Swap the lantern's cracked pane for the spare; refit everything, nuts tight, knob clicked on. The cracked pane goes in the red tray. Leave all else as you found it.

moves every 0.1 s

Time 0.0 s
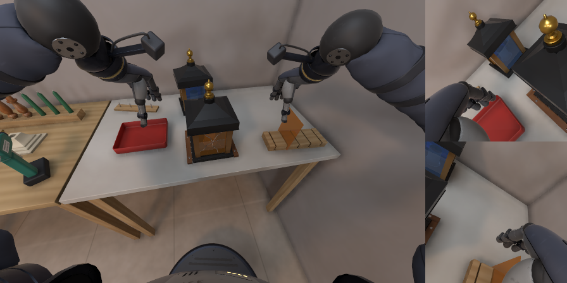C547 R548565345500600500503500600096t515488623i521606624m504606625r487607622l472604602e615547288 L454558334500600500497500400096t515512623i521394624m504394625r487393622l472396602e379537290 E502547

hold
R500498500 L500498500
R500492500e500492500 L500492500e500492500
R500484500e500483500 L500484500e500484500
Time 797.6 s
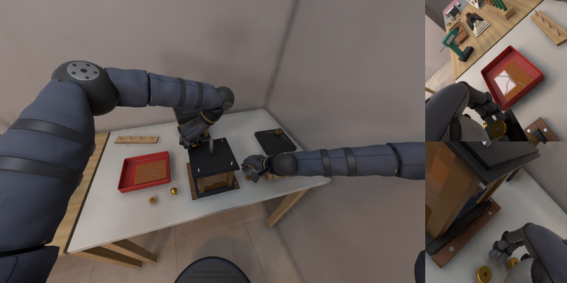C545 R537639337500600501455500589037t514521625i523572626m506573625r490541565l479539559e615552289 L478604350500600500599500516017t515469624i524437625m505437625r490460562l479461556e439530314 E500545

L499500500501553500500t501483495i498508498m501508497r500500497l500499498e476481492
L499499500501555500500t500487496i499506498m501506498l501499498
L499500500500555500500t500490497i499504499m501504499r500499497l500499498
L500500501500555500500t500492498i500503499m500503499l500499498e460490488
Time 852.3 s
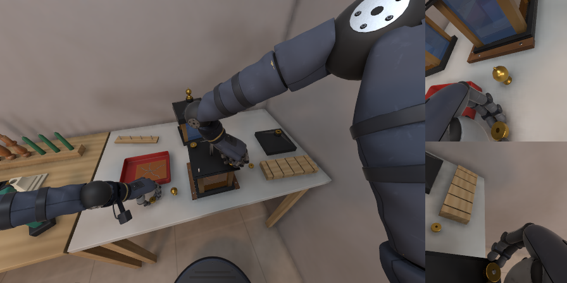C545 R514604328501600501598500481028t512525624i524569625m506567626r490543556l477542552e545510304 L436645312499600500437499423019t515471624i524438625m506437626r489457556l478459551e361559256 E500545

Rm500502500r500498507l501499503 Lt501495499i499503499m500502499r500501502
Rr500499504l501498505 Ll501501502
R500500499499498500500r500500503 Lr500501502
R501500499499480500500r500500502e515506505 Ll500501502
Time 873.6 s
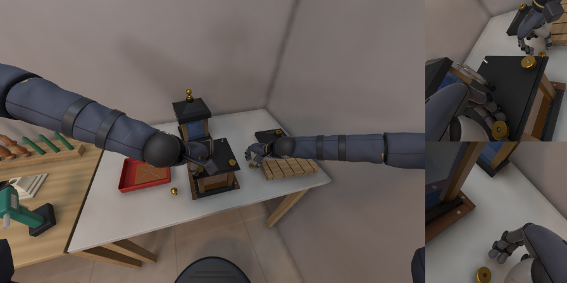C545 R544638354500600500455500589037t515521624i524573626m506573625r490540566l478539560e613551292 L485604321499600500451500413019t515471624i524437625m506438625r490458557l478459552e402517297 E500545

L500500499499541500500t501482495r500499499l500499499e482494484
L500500500499536500500t501484495
L500500500500529499500t501486496
L500500500500523499500t501487497i499508498m500506498e500496498
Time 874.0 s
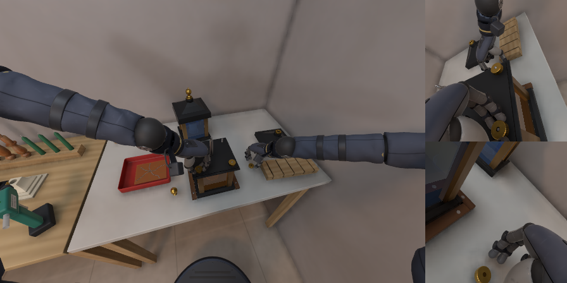C545 R544638354500600500455500589037t515521624i524573626m506573625r490540566l478539560e613551292 L485603321499600500413499450017t515470624i524437625m505438625r490457557l478458551e398513292 E500545

L500500500500521500500t500491498i499506499m501504499r500500499e489517503
L500500500500522500500t500494499i500504499m501502499e480537507
L499500500500527500500t500495499m501501500e479550510
L499500500500534500500t500496499i500503499r500500502l501501501
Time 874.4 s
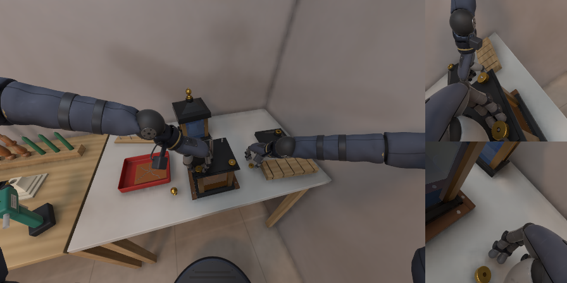C545 R544638354500600500455500589037t515521624i524573626m506573625r490540566l478539560e613551292 L485603321500600500402500482019t515471624i524437626m506437625r490457556l478458551e391526295 E500545

L499500500500538500500i499503499r500501503l501501502
L500500499500544500500t500498499r500501503l501501503
L500500499500550500500i499503499m500502499r500501503e521527522
L500500500500553500500t500498500l500501502
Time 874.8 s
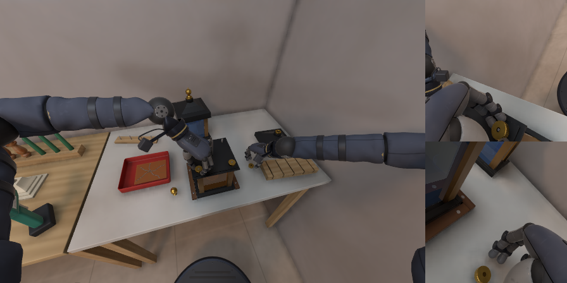C545 R544638354500600500455500589037t515521624i524573626m506573625r490540566l478539560e613551292 L485603321500600500410500543020t515472624i524437626m507437625r490458559l479459554e394541302 E500545

L499500500500553501500t500495499i499504499m500503499e537512524
L499500500500553501500t500491498i499506498m499505498r500500499l500500499e543506523
L499500500500553501500t500492498r500499497l501499498
L499500500500553501500t500493498m500504498e543500516
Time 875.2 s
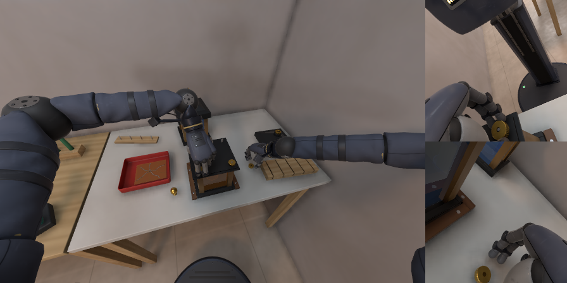C545 R544639354500600500455500589037t515521624i524573626m506573625r490540566l478539560e612551292 L485604321500600500457500590019t515471624i524437625m506437625r490459560l478460554e411546311 E500545

L499500500500553501500i499505499l500499498
L499500500500553501500r499499498e539494509
L500500500500550501500t501494499i499504499e536485505
L499500500500533501500t500497500i500501500m500501500r500500501
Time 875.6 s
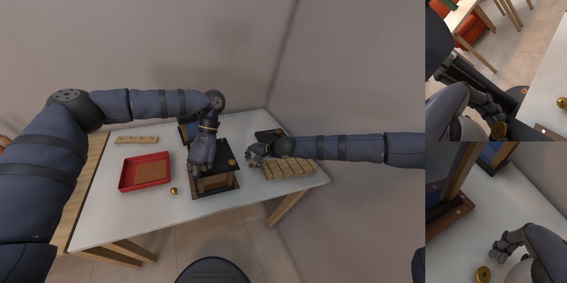C545 R544638354500600500455500589037t515521624i524573626m506573625r490540566l478539560e612551292 L485604321500600500533500594019t514471624i524437626m506437625r490457557l478459552e427543316 E500545

L499500500500513500500t500501500i500499500m500499500l501500501
Lt500502500i500498500m500498500
L499501500500500500500t500503500i500497500m500496500
Lt500504500i500496500m500496500
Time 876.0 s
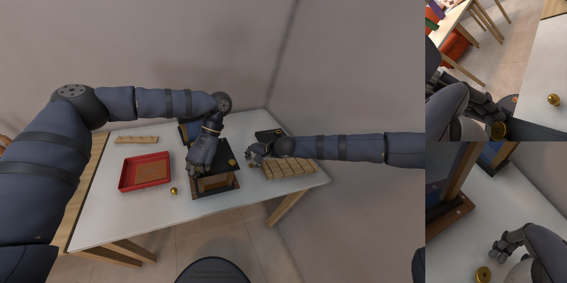C545 R544638354500600500455500589037t515521624i524573626m506573625r490540566l478539560e613551292 L485603321500600500551500586024t514473624i524435626m506435625r490458558l479459553e429542316 E500545

Lt500503500
Li500497500m500497500r500502503l500501502
Lr500502504l501503503
Lt501500500r500500504l501502503
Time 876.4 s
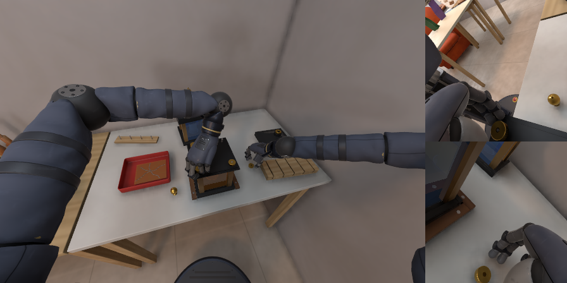C545 R544638354500600500455500589037t515521624i524573626m506573625r490540566l478539560e613551292 L485604321500600500551500586030t514476624i524431626m506431625r490459561l479460555e429542316 E500545

L500500500500498500500r500499503l500501503e501497500
L500500500500481500500r500500502e490497498
L500499500500460500500r500500502l500500502
L499499500500449500500l500500502e465503493
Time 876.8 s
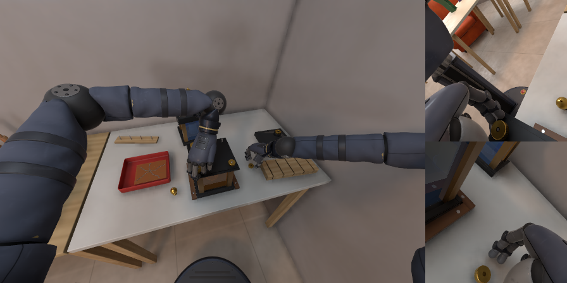C545 R544638354500600500455500589037t515521624i524573626m506573625r490540566l478539560e612551292 L485604321499600501534500594031t515476624i524431626m506430625r490459564l479461557e424542315 E500545

L498500500500447499500r500500502e461499490
L499500500500447499500r500501501
L500499499500447499500e457496483
L500499499500447499500
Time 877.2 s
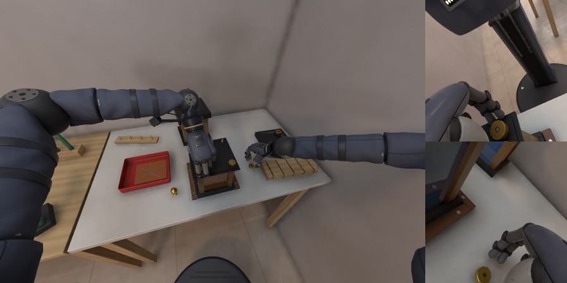C545 R544639354500600500455500589037t515521624i524573626m506573625r490540566l478539560e613551292 L485604321499600500450499587031t515476624i524431626m506430625r490460566l478461559e408541310 E500545

L500499500501447499500e459488476
L499499500501446499500
L500499499500447499500e473475475
L500499499500453499500
